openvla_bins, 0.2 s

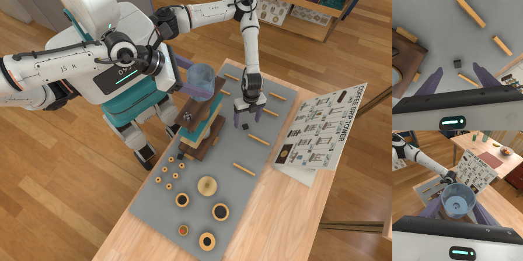R 22 -148 621, 72 11 69, 25 88 -40, 83. L 247 -40 994, 10 57 81, 96 -26 7, 96. Base. Camera 970, -5 -40 -91

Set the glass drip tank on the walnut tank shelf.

127 123 132 128 127 127 146 128 128 128 128 128 128 192 128 128 128
